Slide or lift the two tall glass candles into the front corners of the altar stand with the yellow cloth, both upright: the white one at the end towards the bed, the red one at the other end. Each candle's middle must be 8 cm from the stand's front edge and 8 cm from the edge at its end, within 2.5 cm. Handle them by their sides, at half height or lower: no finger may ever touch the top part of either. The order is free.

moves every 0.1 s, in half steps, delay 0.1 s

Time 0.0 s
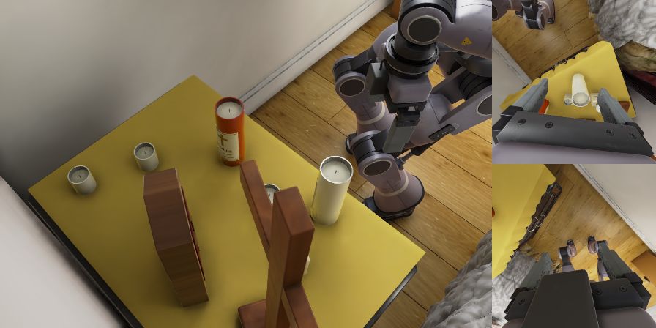C557 R513652466500600500494500600094e536608533 L552643360499600500506500400094e622601343

hold
L500506494496504500500
L502518484490510502500
L505530472482518502500
L507538464476526505500
L507538464474528503500
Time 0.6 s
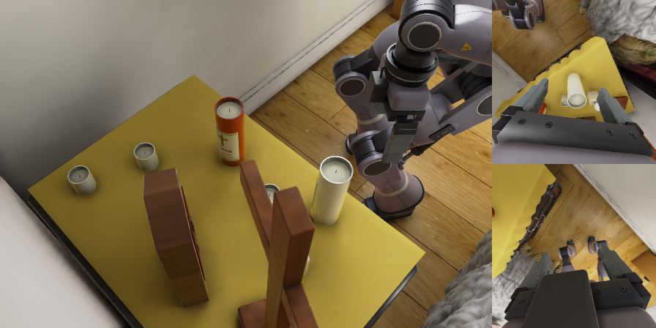C557 R513652466500600500494500600094e536608533 L553647357498600493500493400094e623602343

L509538464472530501500
L509538466474530501500
L509536468474530501500
L509532470474528499500
L511530472474528497500
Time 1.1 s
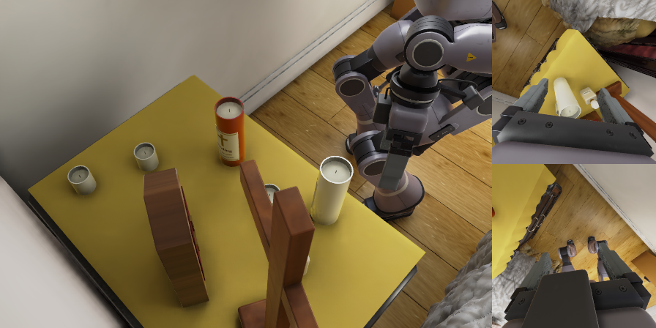C557 R514652466500600500494500600094e536608533 L555657348492595471474470408094e629597345

L511530474474530497500
L511528476476532497500
L509528478476530497500
L509526480476530497500
L510524482476530497500
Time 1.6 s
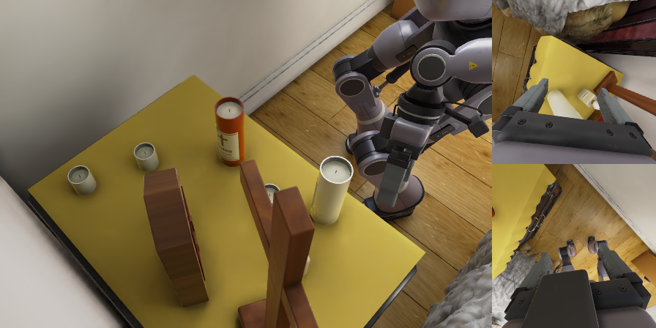C557 R513652466500600500494500600094e536608533 L558665340483586451448450430094e631592347

L510522484476530495500
L510522486476532495500
L510522486478532495500
L508522488478532495500
L508520490478530495500
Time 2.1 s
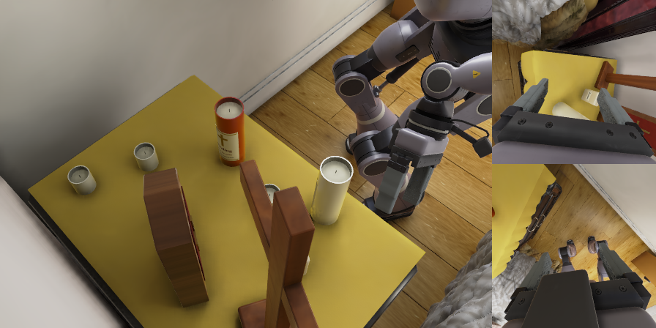C557 R514652466500600500494500600094e536608533 L560671336471575441430441459094e631588349

L508520492478530497500
L506518494476532497500
L504516496478532495500
L504516498478532495500
L506516498478532497500
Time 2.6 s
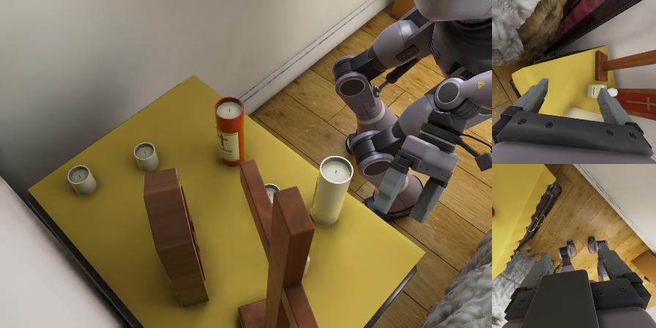C557 R513652466500600500494500600094e536608533 L562676334457564436420440493094e629588348

L504516500478532497500
L502514502478532497500
L502514504478532495500
L500514506478532497500
L500512508476532497500
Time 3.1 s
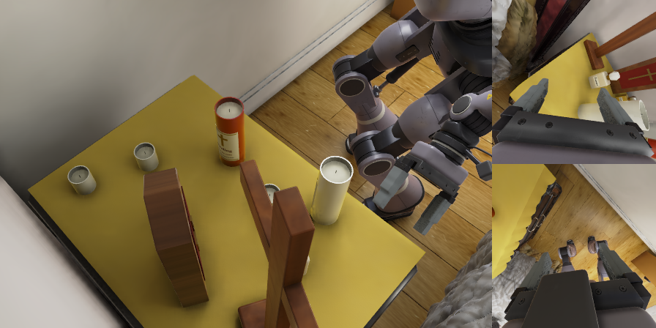C557 R513652466500600500494500600094e536608533 L563680335443554439421444525094e628590347

L500512510476534497500
L498512512478532497500
L496512514478532499500
L494510516476532499500
L493510520476532499500
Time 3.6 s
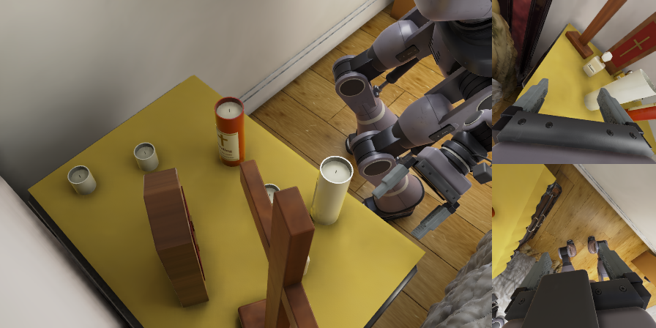C557 R513652466500600500494500600094e536608533 L562684338426543449433457560094e626594345

L493508522476530499500
L491508524476530499500
L489506526476530499500
L485506530474530499500
L483506532472530501500
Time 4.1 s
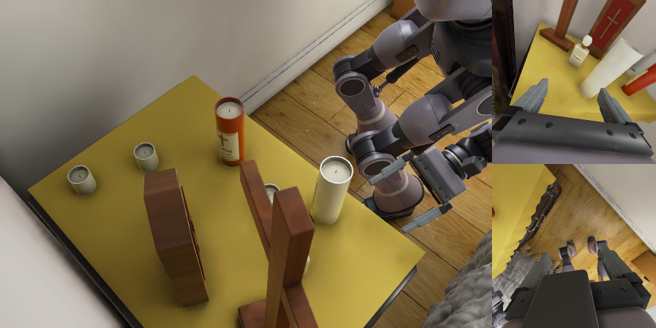C557 R513652466500600500494500600094e536608533 L560686344414534462453474584094e624599344

L479504537472528501500
L475502541472526503500
L475502539474522503500
L481502530480516502500
L488500518488510500500
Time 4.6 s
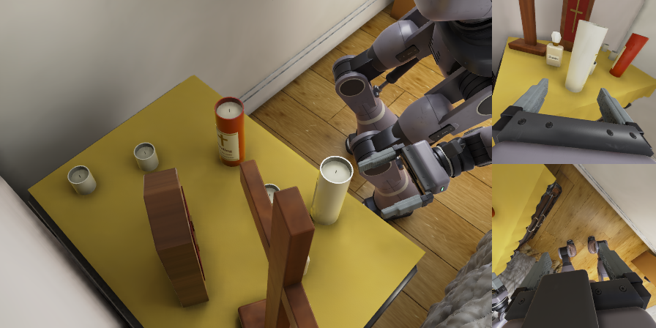C557 R513652466500600500494500600094e536608533 L554686353406525475473496596094e622607342

L494500508494504500500
L498500502
hold
hold
L494500498
L484502496
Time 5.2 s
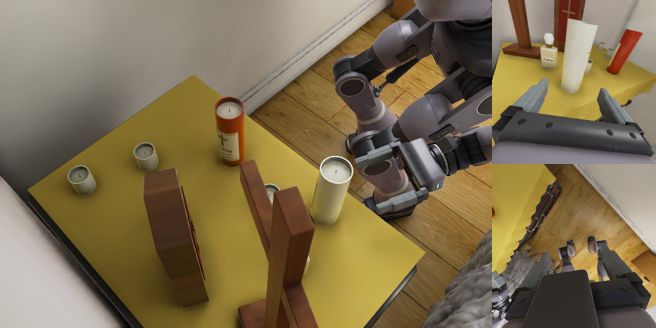C557 R513652466500600500494500600094e536608533 L553687355406524477476500597094e622608342

L464508491500500502500
L444512485500500506500
L430514482498500506500
L422512482498500506500
L428510482
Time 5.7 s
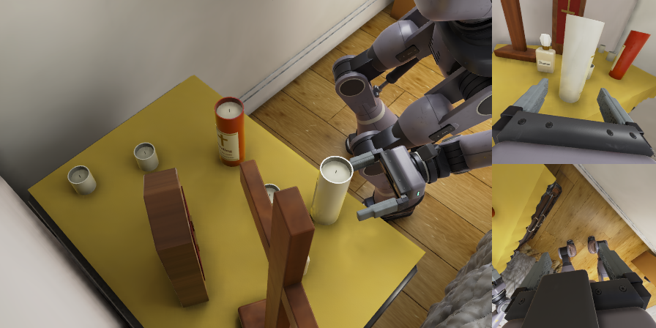C557 R514652466500600500494500600094e536608533 L542688352405521477476500597094e621615341

L442506485500500502460
L458504489500500500460
L474502495500500500460
L488500496500498500460
L494500498500498500460
